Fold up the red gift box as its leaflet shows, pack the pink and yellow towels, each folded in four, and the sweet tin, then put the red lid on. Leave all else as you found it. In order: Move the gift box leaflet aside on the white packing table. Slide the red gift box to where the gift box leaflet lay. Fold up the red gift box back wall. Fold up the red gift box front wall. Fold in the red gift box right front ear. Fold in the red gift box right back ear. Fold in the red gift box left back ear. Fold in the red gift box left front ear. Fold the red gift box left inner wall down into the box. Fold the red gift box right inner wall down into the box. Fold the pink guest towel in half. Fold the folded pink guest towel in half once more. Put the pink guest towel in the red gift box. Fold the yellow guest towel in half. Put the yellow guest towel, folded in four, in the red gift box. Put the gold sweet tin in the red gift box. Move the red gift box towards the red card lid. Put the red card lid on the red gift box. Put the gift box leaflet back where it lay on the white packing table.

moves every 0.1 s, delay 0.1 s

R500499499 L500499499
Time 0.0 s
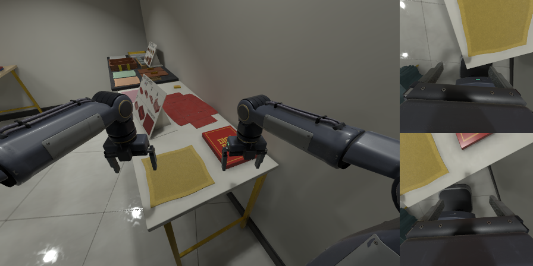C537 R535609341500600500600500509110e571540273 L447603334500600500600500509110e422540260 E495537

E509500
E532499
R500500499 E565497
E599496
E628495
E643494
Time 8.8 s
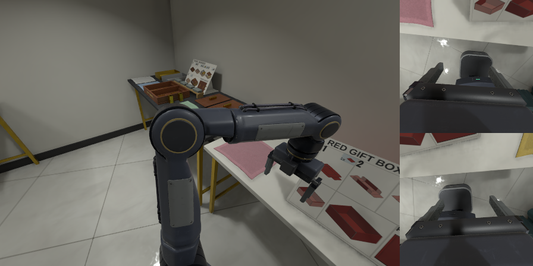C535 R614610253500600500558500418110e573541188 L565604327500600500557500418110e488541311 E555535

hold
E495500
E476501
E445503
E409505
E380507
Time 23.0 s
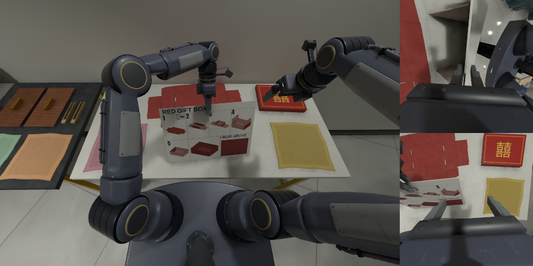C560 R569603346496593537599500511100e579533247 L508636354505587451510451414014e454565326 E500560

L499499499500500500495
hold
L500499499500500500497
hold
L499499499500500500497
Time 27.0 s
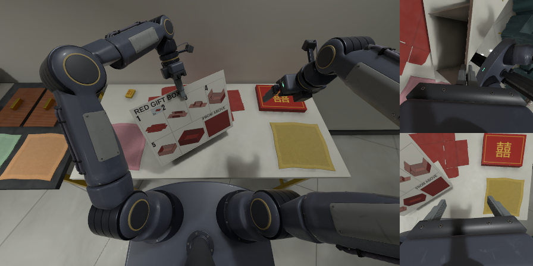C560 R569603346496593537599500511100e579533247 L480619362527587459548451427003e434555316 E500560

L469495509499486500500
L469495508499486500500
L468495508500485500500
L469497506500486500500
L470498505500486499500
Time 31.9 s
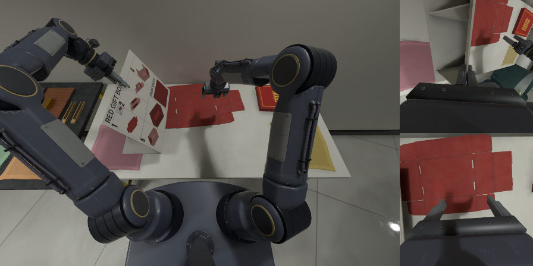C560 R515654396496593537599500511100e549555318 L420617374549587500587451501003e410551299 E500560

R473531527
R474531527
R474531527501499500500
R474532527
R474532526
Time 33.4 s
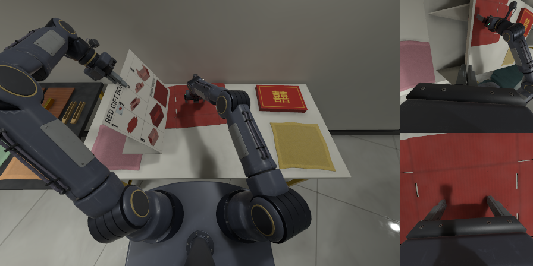C560 R491692420496593537599500511100e527602336 L421617374549587500587451501003e410551298 E500560

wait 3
R502498499
hold
R502499498
R502499498
hold
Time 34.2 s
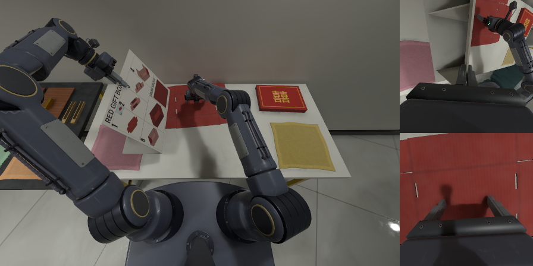C560 R492692420496593537599500511100e527601336 L421617374549587500587451501003e410551298 E500560

R501499499
R501501499
R501503499
R501504499
R501504498
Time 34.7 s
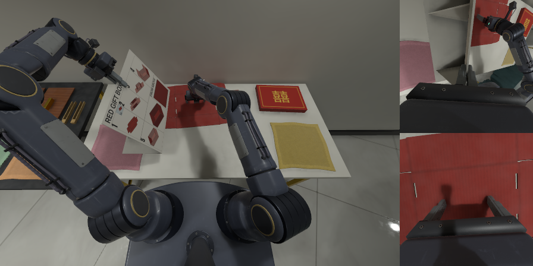C560 R492692420496593537599500511100e527602336 L421617374549587500587451501003e410551298 E500560

R501503498
hold
hold
R508503494500502500500
R514503489500503500500
R518503486499503500500
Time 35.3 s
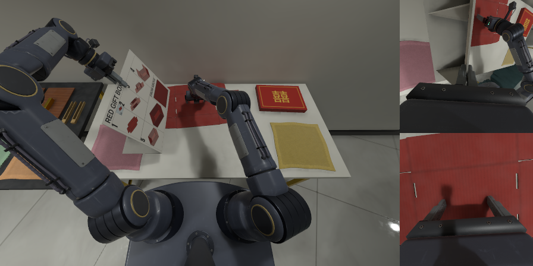C560 R492692420496592538599500511100e528601336 L421617374549587500587451501003e410551299 E500560

R519503485499503500500
R520503486499503500500
R519503486499504500500
R519502486499504500500
R518502485499503500500
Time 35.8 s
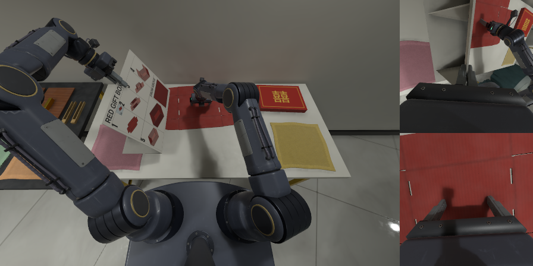C560 R501692415498593538600500506100e532592336 L421617374549587500587451501003e410551299 E500560

R518502486499503500500
R517502485500503500500
R512502480
R507502473
R503502470499501500500e495485493
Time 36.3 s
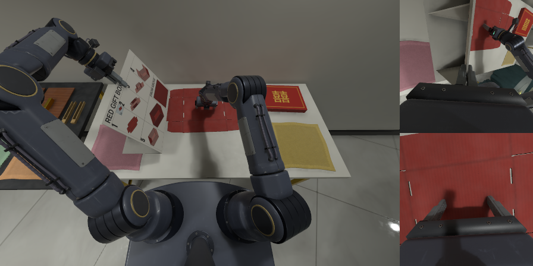C560 R508692408499592538600500501100e533584334 L421617374549587500587451501003e410551299 E500560

R502502468e493485492
R501502469
R501502468
R501502469
R502502469
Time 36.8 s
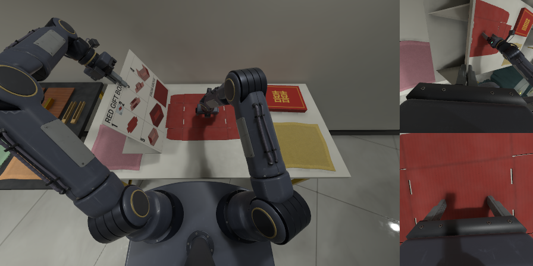C560 R509692394500592538600500501100e529575329 L421617374549587500587451501003e410551299 E500560

R502502469
R501502468
R501502468
R501502469
R501502469
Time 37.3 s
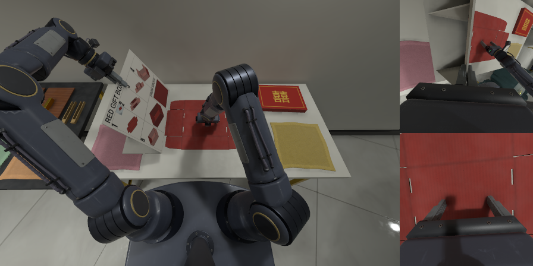C560 R509692379500592538600500501100e519568322 L421617374549587500587451501003e410551299 E500560

R501502469
R501502468
R502502469
R502502469
R502502469
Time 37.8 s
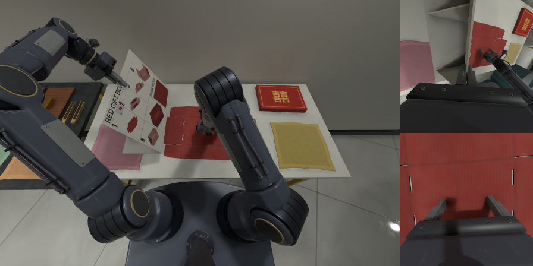C560 R510692365500592538600500501100e509565313 L421617374549587500587451501003e410551299 E500560

R501502469
R501502471
R502502481
R501502491
hold
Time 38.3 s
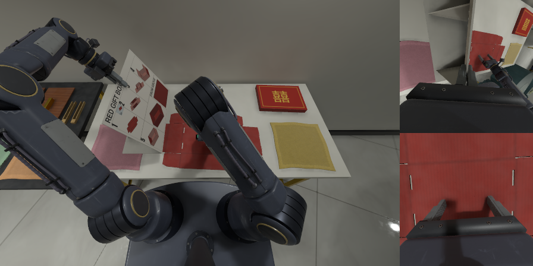C560 R510692352500592538600500501100e500565305 L421617374549587500587451501003e410551299 E500560

hold
R501504498 L506500508501493499500
R501505497 L510502517501485499500
R502505494499499500500 L513503521500482499500
R504505489 L513503521499482500500
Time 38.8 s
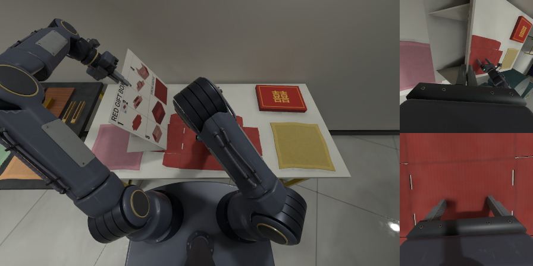C560 R510692352500592538600500501100e499565304 L422618378550587506586450509003e411551299 E500560

R505505487499499500500e490506496 L513503521500482500500
R505505486499498500500e489507495 L513502521501482500500
R505505485e491506496 L512501520500482499500
R505505485499498500500e494505497 L513502520500482499500
R505505485e494505497 L515502518500482499500
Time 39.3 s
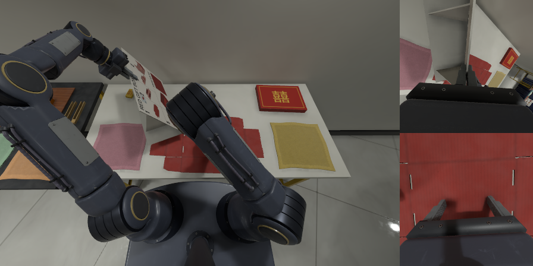C560 R512693347499592538600500503100e496566301 L428620389545587521579451537003e415550301 E500560

R505505486499499500500e494505498 L516502514501482500500
R505505485499499500500e494505498 L516502512500482500500
R504505486499498500500 L516502511500482499500
R503505490 L517503512500482499500
L517503512501482500500
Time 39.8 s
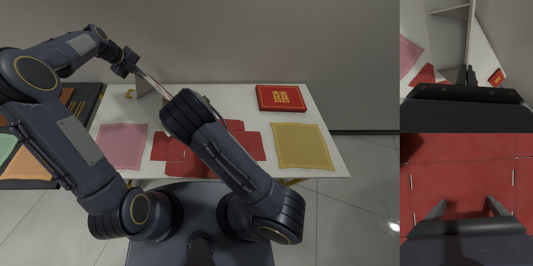C560 R513692342498592538600500506100e493566298 L435622397536587534563451560003e421548302 E500560

R502505496 L517502511500483500500
L517503512500483499500
L518504516500482499500
L520506521501482500500
L522505523501483500500
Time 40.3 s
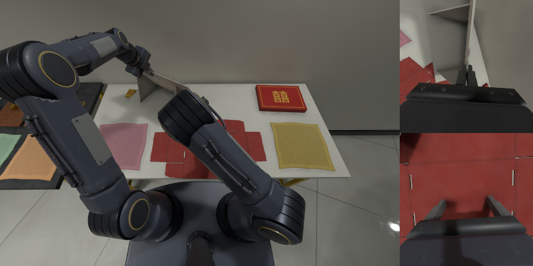C560 R513692341498592538600500506100e492566298 L444626406522587544537451579003e433547307 E500560

L522506523501483499500
L521506523501483499500
L521506522500483500500
L518504518500487500500
L515504514501491500500
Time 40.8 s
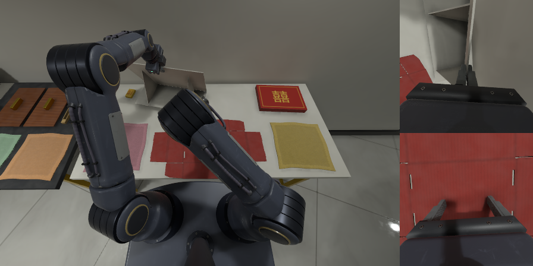C560 R513692341498592538600500506100e492566297 L453629417509587548515451586003e447551314 E500560

L511503512502494500500
L512503511501494500500
L512503511501494500500
L512503510501494500500
L508503506
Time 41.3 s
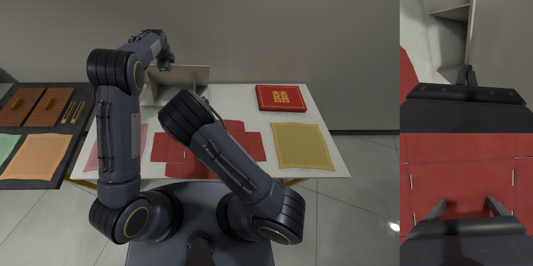C560 R513692341498592538600500506100e492566297 L460632424502587549502451587003e456557320 E500560

L503503501
L500503499
L501503499
L501504499
L501503499
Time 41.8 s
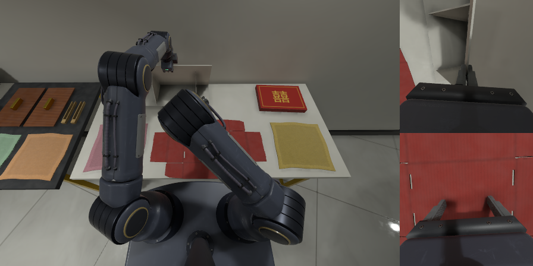C560 R513692341498592538600500506100e492566297 L462634426500587549500451587003e458560321 E500560

hold
hold
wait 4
L501498500
hold
L501498499
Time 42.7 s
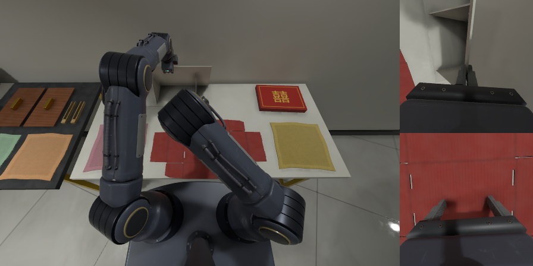C560 R513692341498592538600500506100e492566297 L462636426500587549500451587003e458560322 E500560

hold
R502503497 L501498499500499500540
R502496497 L501499500500499500540
R501488498 L501499499501500501540
R500480499 L500498498501500501540
R500477499 L500498498500500500540
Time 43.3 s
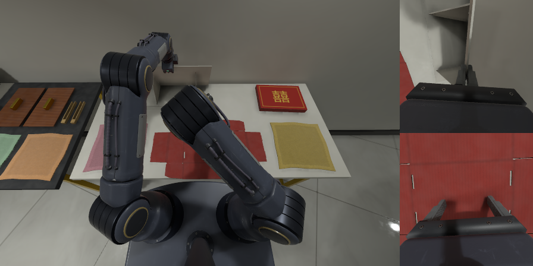C560 R513688340498593537600500506100e496561296 L462635426499587550499450587018e459560321 E500560

R500477499 L500500499500500500532
R500477499 L500499498
R500478499 L501490493
R500479499 L501480488
R500487499 L501475485
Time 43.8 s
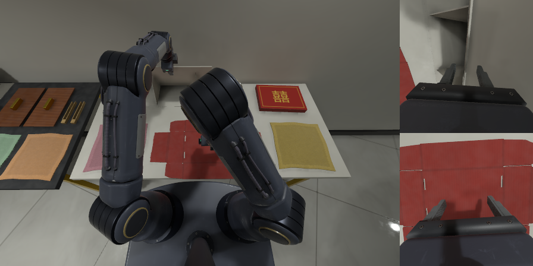C560 R513678340497593537600500506100e505551293 L462633424500587550499450587050e458559321 E500560

R500495499 L500475484
L500475485
L500476486
L501485490
L500493495
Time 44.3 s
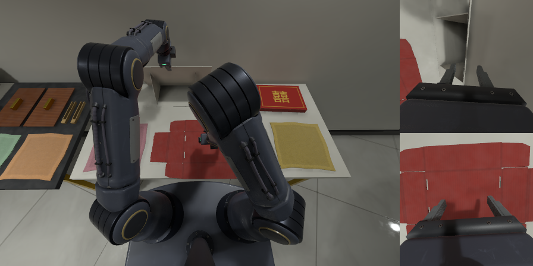C560 R513676340498593537600500506100e508548292 L462621418500587550499450587050e458550313 E500560

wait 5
R500500499 L500500499
hold
hold
hold
B499499500
B492494500
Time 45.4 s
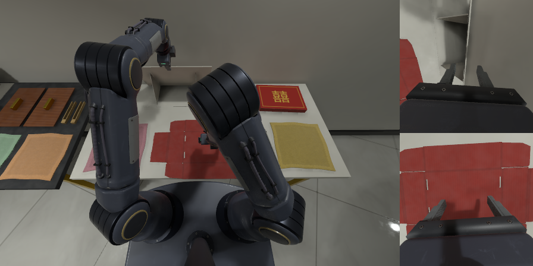C560 R513676340498593537600500506100e508548292 L461620417500587549499451587050e457550312 E500560

L501499498 B480485500
B469476500
B465472500
B469475500
B480485500
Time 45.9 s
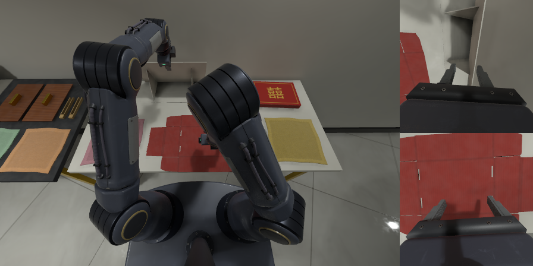C560 R513676340498593538600500506100e508548292 L462620417500587550499450587050e457549311 E500560

hold
hold
hold
hold
hold
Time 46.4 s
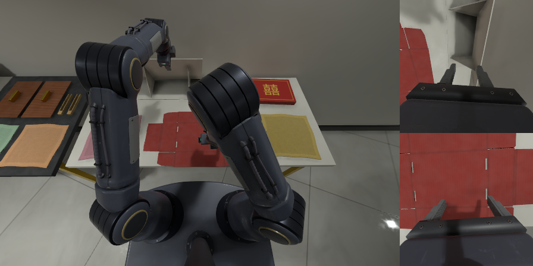C560 R513676340498593537600500506100e508548292 L461621417500587549499451587050e458550312 E500560

hold
hold
R500500500
hold
hold
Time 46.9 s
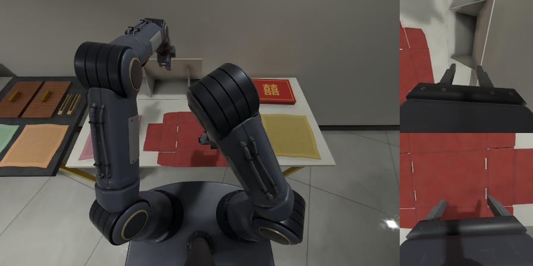C560 R513676340498593537600500506100e508548292 L461621417500587549499451587050e457549312 E500560

hold
R500500499500499500500
R500502498499498499500
R500504498498495498500
R499507497497492498500
R499509496495489497500
R498510495494487497500
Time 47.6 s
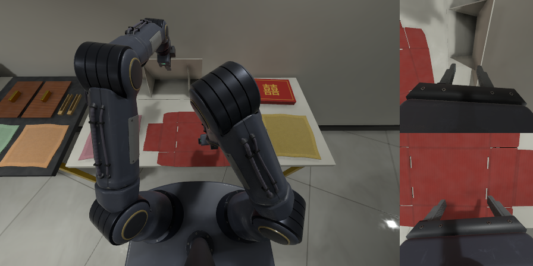C560 R513678340497594535599498513100e509548294 L461620417500587549499451587050e457549312 E500560

R497510495494484497500
R495511495493482497500
R494510496493480498500e533505528
R493509497493477500500e536507528
R492506497493476501500e537508525
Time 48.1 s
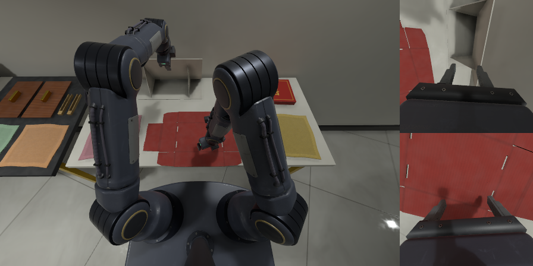C560 R511683338494597523591496541100e520550306 L461620417500587550499450587050e457549312 E500560

R490504499494474502500e540509524
R490501502495473503500e543510523
R491498504497473505500e543510520
R492494506498474507500e543510516
R493492508500475507500
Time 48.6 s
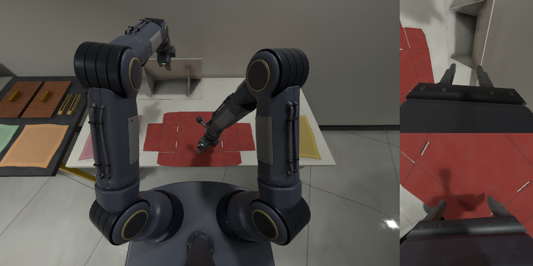C560 R506685338483598508565505576100e539554317 L461620417500587550499450587050e457549311 E500560

R494489511501475508500
R496487512503477508500e541511507
R499485513504479508500e536509503
R499485512505481507500e531508501
R501485513505483507500e531509500
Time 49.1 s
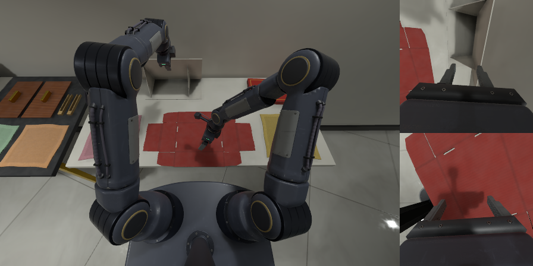C560 R503680344469595501528508596100e559559321 L461621417500587549499451587050e457549311 E500560

R502487512505485506500e526508499
R503488510505488506500e522507498
R502490508504491505500
R502492505503494503500
R501495503502496501500
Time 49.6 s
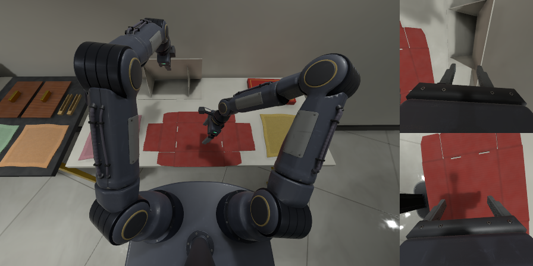C560 R504673350459591499503502600100e572562320 L461620417499587549499451587050e457549311 E500560

hold
hold
hold
R499508499 L502503496499507503500
R500516499 L505507494498515506500
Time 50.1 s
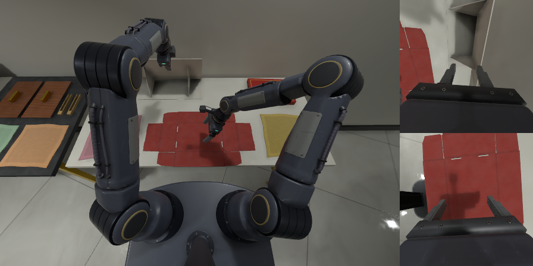C560 R505672351458591500500500600100e574562320 L461620417500587549500451587050e457549311 E500560

R500521499 L506509493497519507500
R500520500 L506508492497519507500
R500519499 L507508491497519507500
R500519499 L506509491496519507500
R500519499 L506509492496518507500
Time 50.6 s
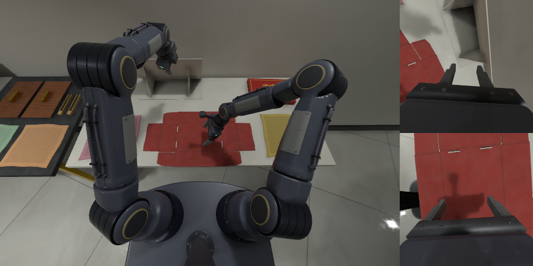C560 R505683351458591499499501600100e572568325 L465625413504590544535457584050e454550312 E500560

R500519500 L506509493497518507500
R500516499 L506509492497519507500
R500511499 L505508492497519507500
R500508499 L506508492497519507500
R500508499 L506508492497518507500
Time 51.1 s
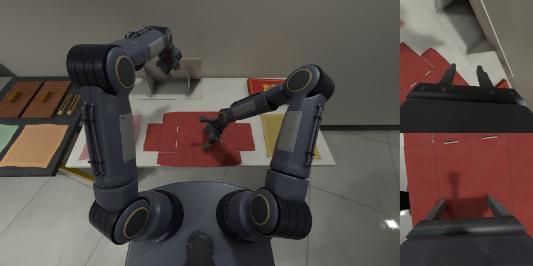C560 R505691351458591499500501600100e571575328 L468630410506593537565468569050e452551314 E500560

R500509499 L505509492497518507500
R500508499 L506509492497519507500
R500509499500500500500 L505509493497519507500
L505509493497518507500
L505509493496518507500
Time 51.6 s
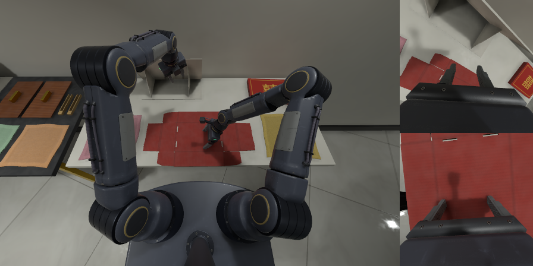C560 R505692352458591500500500600099e571577330 L471635407505595530588481544050e451553316 E500560

L505508493496519507500
L505508493497519507500
L505508493497519507500
L505508493497518507500
L505508493497518507500
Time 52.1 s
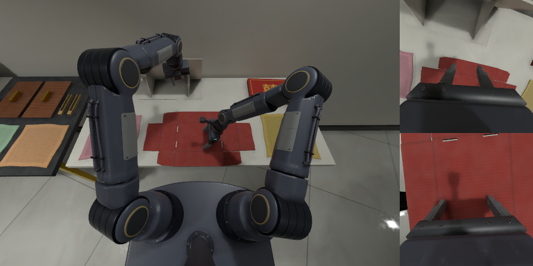C560 R505692352458591500500500600099e571577330 L473639404502597523599494514050e452556319 E500560

L506510494497519505500
L506512496497520503500
L505513497497520501500
L507512497497520501500
L507513497497520501500
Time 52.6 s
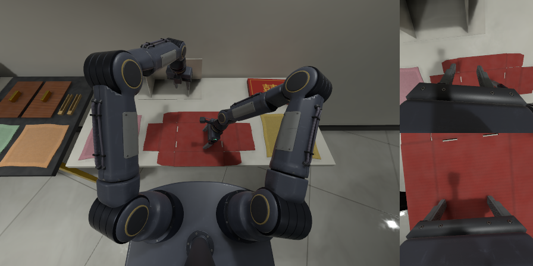C560 R505692352458591500500500600099e571577330 L476645401503598517598501479050e452559321 E500560

L507512497498519501500
L503508498499512501500
hold
hold
hold
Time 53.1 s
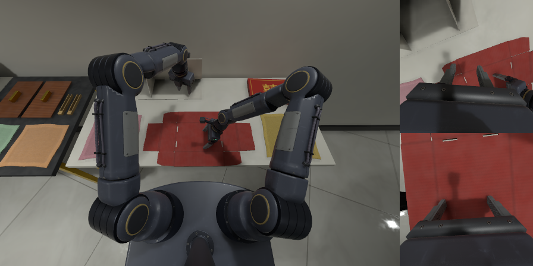C560 R505692352458591500500500600099e571577330 L479650401504599514591502459050e451562324 E500560

hold
hold
hold
L499499500
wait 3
L503505498499508500500
L505510497498516501500
L506514497497520502500
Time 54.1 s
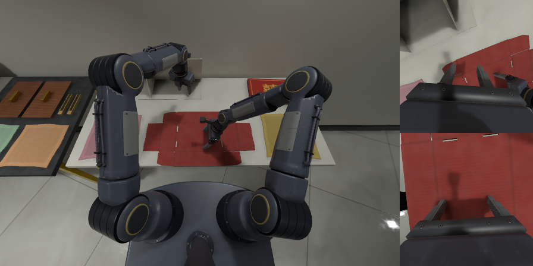C560 R505692352458591500500500600099e571577330 L479651400505599513588501453050e450563325 E500560

L506513497497520502500
L506513497497520501500
L506512497497520501500
L506513497497520501500
L506513496497520501500
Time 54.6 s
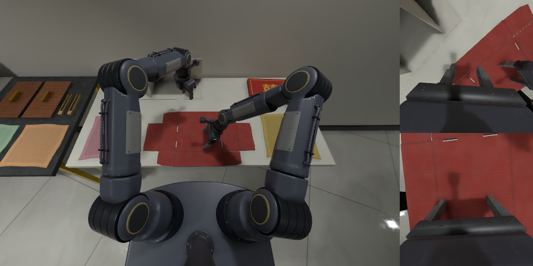C560 R505692352458591500500500600100e571577330 L482658399506600505566500425050e451569329 E500560

L505513497498520502500
L506513497498520502500
L506513497497520501500
L506513496497520501500
L505512497497520501500
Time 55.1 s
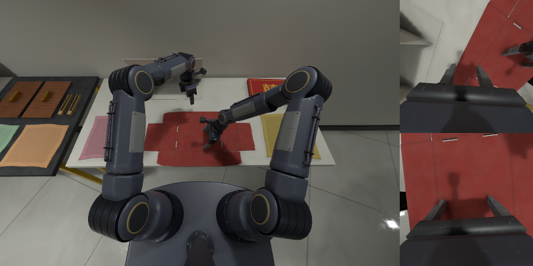C560 R504692352458591500500500600100e571577330 L486665398504600498535497406050e452576332 E500560

L505513497497520502500
L506513497497520502500
L506515497498519501500
L503525498499512501500
L500538499
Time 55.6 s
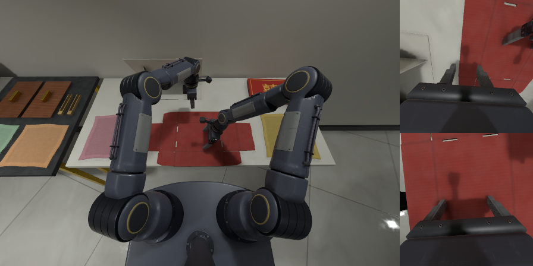C560 R504692352457591500500500600100e571577330 L488672397500600493502493400050e455584335 E500560

L499545499500500500500
L499543500
L500529500
L500515500
L500505500
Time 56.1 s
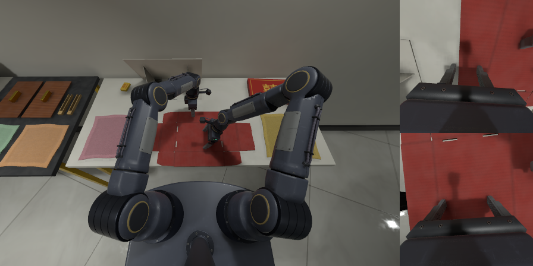C560 R504692351458591500500500600100e571576330 L488691396500600493501493400050e458596338 E500560

L499505499
L499505499
L499505500
L500503500
hold
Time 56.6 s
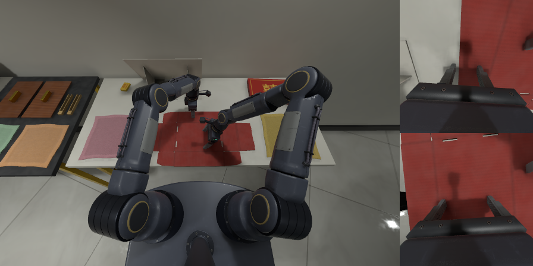C560 R504692352458591500500500600100e571577330 L488693397500600493501493400050e458598338 E500560

hold
L500500499
L500501498
hold
L500502498
hold
L500503497
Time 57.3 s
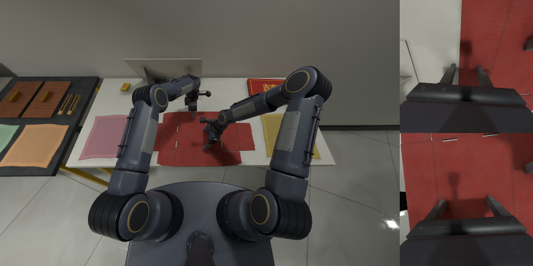C560 R504692352458591500500500600100e571577330 L488694397500600493501493400050e458598339 E500560

hold
hold
L500502496
L500502495
L500502494
L500502493
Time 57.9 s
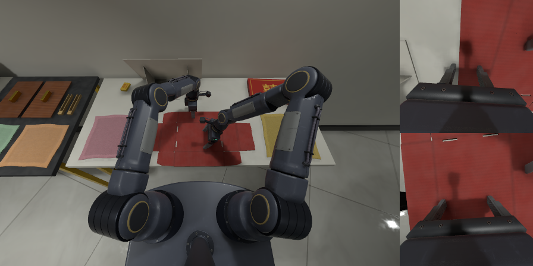C560 R504692352458591500500500600100e571577330 L488694396500600494501494400050e458597338 E500560

L499501493
L499501493
L500501494
L500501495
hold
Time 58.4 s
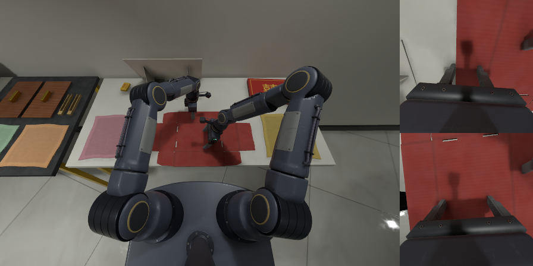C560 R504692352457591500500500600100e571577330 L488694395500600494501494400051e457595338 E500560

hold
L500499495
L500496495
L500495494
L500494494
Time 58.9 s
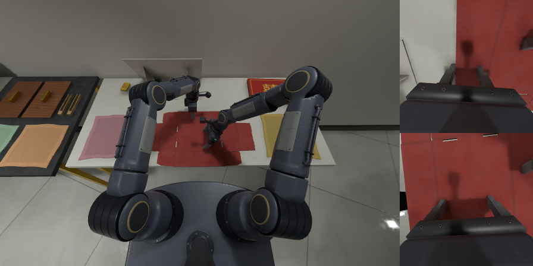C560 R504692351457591500500500600100e571576329 L488693394500600494501494400051e457594338 E500560

L500494494
R500509499 L500492495
L500492494
L500491494
L500491494
